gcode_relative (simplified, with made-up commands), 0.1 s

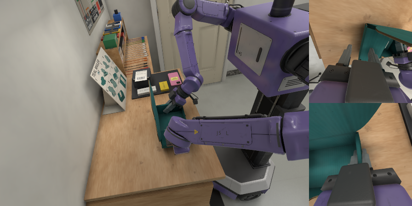R 500 -31 29, 69 -5 -72, -4 -100 4, 13. L 494 225 82, -2 -40 -92, -4 -92 40, 52. Base. Camera 552 579 642, 0 -74 -67, -98 13 -15

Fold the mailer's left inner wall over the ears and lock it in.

T1 G91 G1 X0.0 Y0.0 Z0.0 A0.0 B0.0 C0.0 S4.9
T2 G91 G1 X-0.2 Y-9.3 Z-0.1 A1.0 B-0.2 C0.0 S56.0
